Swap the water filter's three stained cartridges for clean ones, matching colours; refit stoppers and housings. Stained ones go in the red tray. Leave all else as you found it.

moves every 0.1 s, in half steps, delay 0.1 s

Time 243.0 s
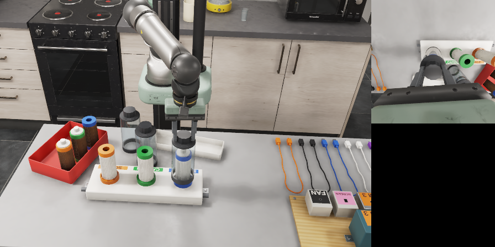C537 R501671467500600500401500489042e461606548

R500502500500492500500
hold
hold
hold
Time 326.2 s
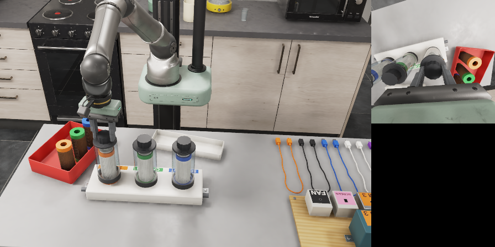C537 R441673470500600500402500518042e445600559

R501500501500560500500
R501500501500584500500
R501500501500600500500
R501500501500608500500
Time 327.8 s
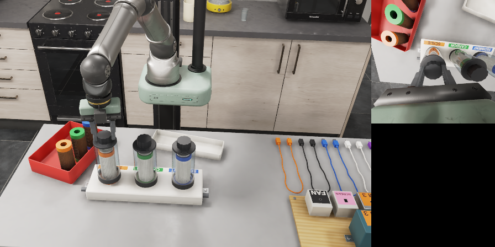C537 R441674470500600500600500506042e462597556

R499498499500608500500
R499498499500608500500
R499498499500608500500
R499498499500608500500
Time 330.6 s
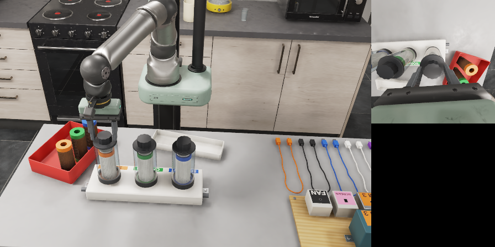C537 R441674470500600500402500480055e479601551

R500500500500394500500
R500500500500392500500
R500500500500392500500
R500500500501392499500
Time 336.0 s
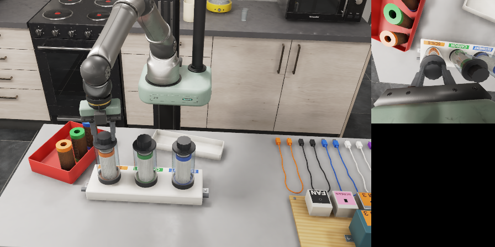C537 R441675470500600500600500495041e462597556

R499500499500606500500
R497500500500608500500
R497500500500608500500
R497500500500608500500
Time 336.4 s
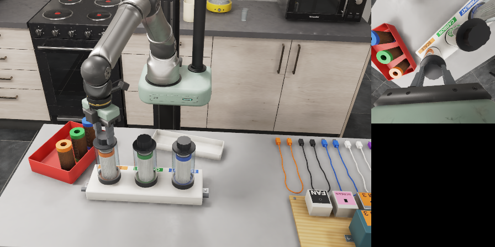C537 R441675470500600500563500423041e467597555

R497500500500608500500
R497500500500608500500
R497500500500608500500
R497500500500608500500
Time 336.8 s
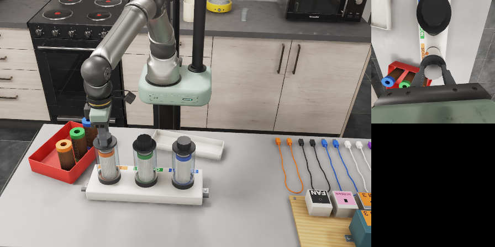C537 R441675470500600500485500401041e472598553

R497500500500608500500
R497500500500608500500
R497500500500608500500
R497500500500608500500
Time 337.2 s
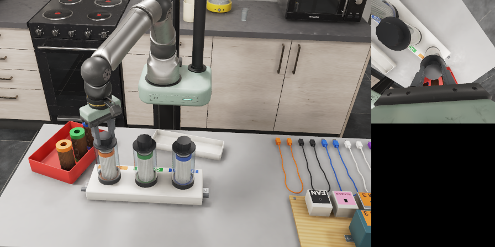C537 R441675470500600500417500444041e477600551

R497500500500608500500
R497500500500602500500
R497500500500590500500
R497500500500564500500
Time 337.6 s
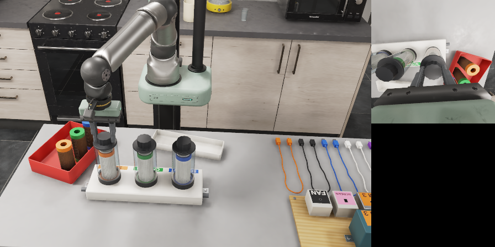C537 R441675470500600500402500518041e481602549

R497498500500528500500
hold
hold
R499498501500500500514
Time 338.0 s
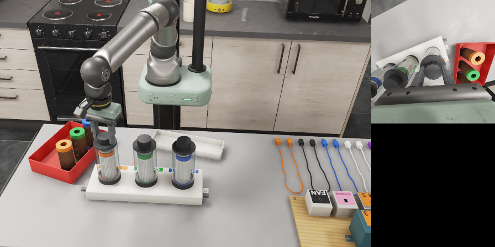C537 R441675470500600500405500531041e482603549

hold
R500500500
hold
R500502500500494500500
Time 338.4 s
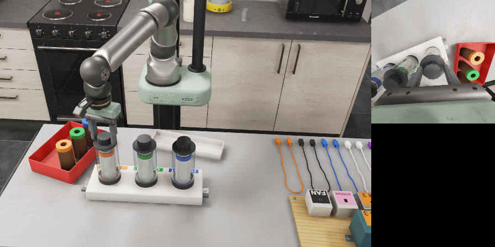C537 R441675470500600500405500531055e482602549

R500500500500470500500
R500500500500442500500e494496503
R500500500500418500500
R500500500500400500500
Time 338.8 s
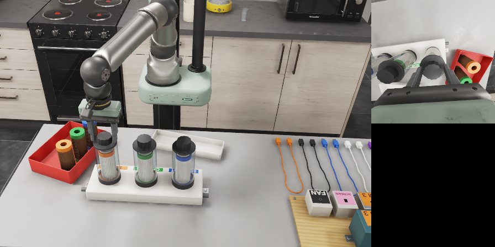C537 R441675470500600500400500490055e480602550

R499500501500394500500
R500500500500392500500
R501500499500392500500
R500500500501392499500
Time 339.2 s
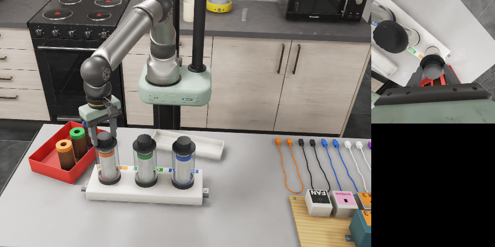C537 R441675470500600500432500427055e477600551

R499500501501392499500
R500500500499392499500
R501500501499392499500
R500500500500392500500
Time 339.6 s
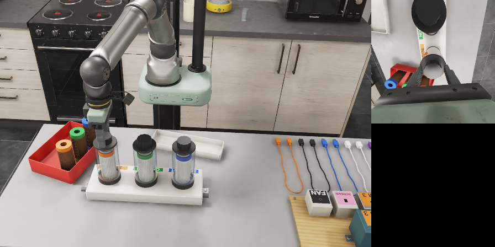C537 R441675470500600500509500400055e471598553

R500500500500394500500
R500500500500392500500
R500500500500392500500
R501500499500392500500
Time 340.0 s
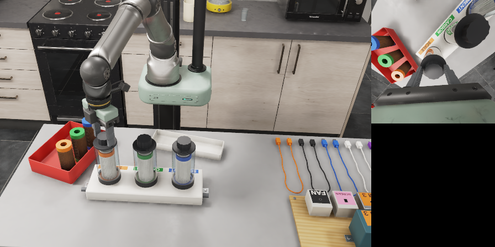C537 R441675470500600500586500448055e465597555

R500500500500392500500
R500500500500394500500
R500500500500394500500
R500500500500392500500
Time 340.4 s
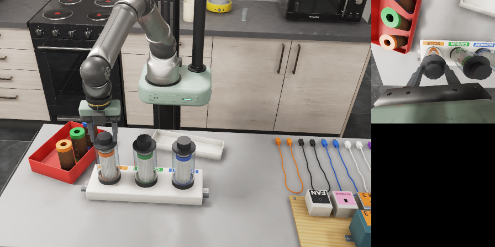C537 R441675470500600500598500518055e461597556

R500500500500392500500
R500500500500392500500
R500500500500392500500
R500500500500392500500
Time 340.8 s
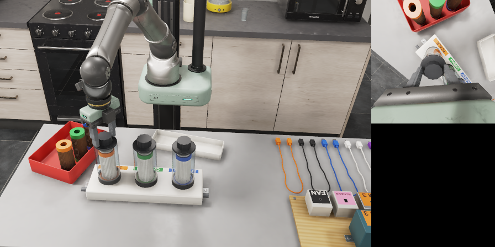C537 R441675470500600500552500585055e456597557

R500500500500392500500
R500500500500392500500
R500502500500394500500
R500502500500394500500
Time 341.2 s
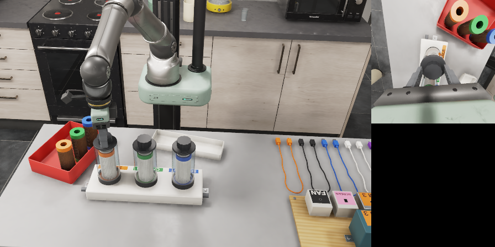C537 R441675470500600500462500593055e450598558

R500500500500392500500
R500500500500394500500
R500500500500404500500
R500500500501420499500
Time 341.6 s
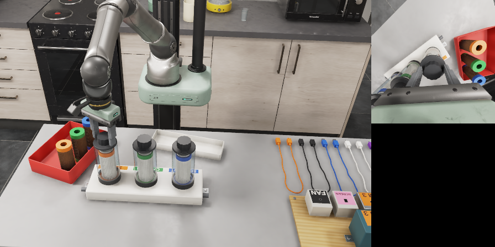C537 R441675470500600500411500546055e446599559

R500500500501454499500
R500500500499486499500
hold
R500500500500500500500
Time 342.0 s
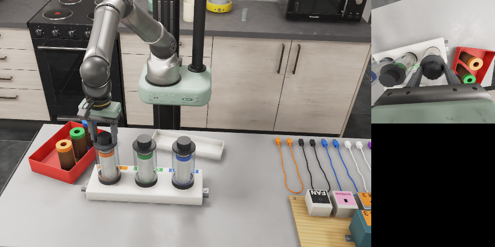C537 R441675470500600500402500518055e443600559

hold
R500500500500500500460
R500500500500500500460
R500500500500500500460
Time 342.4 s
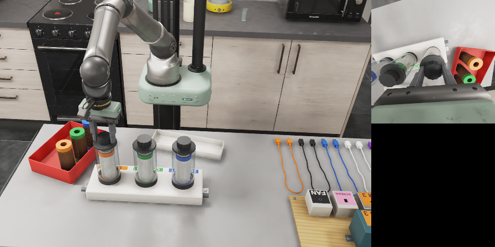C537 R441675470500600500402500517041e443600559

R499500501500500500490
R499500501500506500490
R497500500500530500490
R499500499500558500500
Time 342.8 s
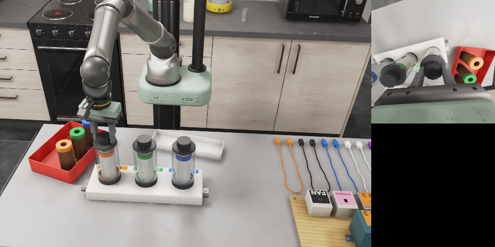C537 R441675470501600500404500527041e444600559

R500500500500582500500
R499500501500600500500
R497500500501608501500
R497500500501608501500
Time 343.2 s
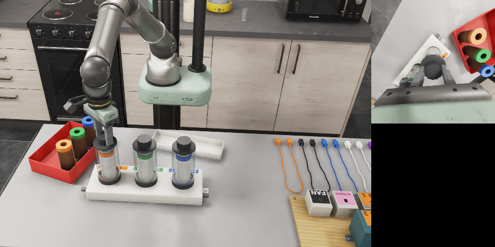C537 R441675470501600500437500578041e447599559

R497500500501608501500
R499500501501608501500
R497500500501608501500
R497500500501608501500
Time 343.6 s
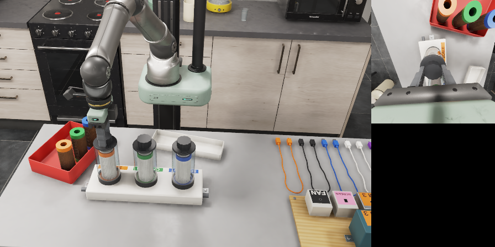C537 R441675470500600500516500599041e453597558

R497500500500608500500
R497500500500608500500
R497498500501608499500
R497498500501608499500
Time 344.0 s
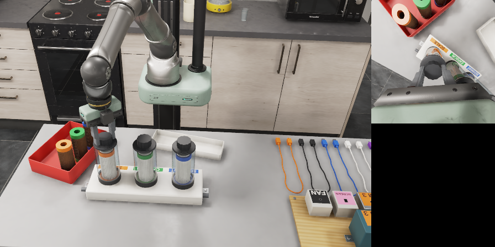C537 R441675470500600499589500545041e459597557

R497498500501606499500
R497498500501608499500
R497498500501608499500
R497498500501608499500
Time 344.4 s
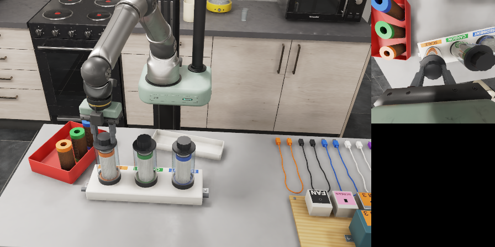C537 R441675470500600500594500465041e464597555

R497498500501608499500
R497498500500608500500
R497498500500608500500
R497498500500608500500
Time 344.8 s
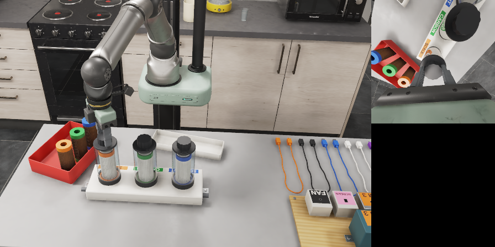C537 R441675470500600500546500411041e468597554

R497498500500608500500
R497498500500608500500
R497498500500608500500
R497498500500608500500
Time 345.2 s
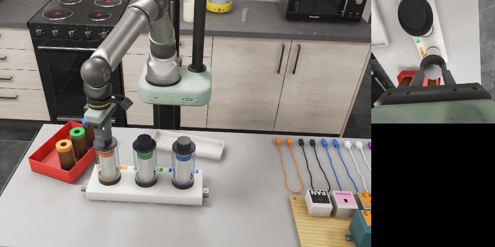C537 R441676470500600500465500406041e473599552

R497498500500606500500
R497496500500608500500
R497496500500608500500
R497496500500606500500
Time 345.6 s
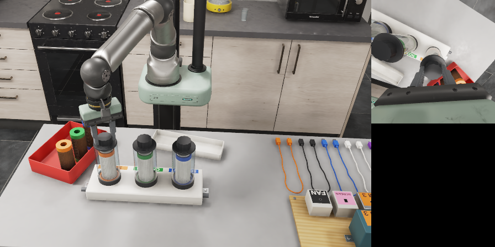C537 R441676470500600500407500463041e478600551

R497496500500598500500
R497496500500582500500
R497496500500550500500
R497498500500524500500
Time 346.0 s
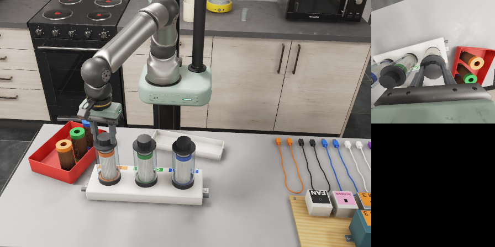C537 R441676470500600500403500524042e482602549

hold
hold
R499498501500508500540
R499498501500508500540
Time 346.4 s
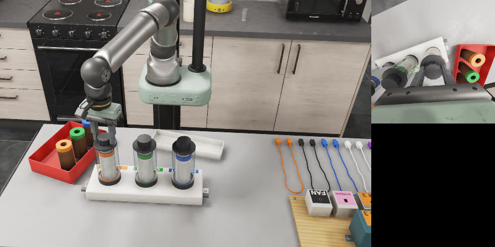C537 R441676470500600499404500528050e482602549

R499498501501506499540
R501500499501502499529
hold
hold
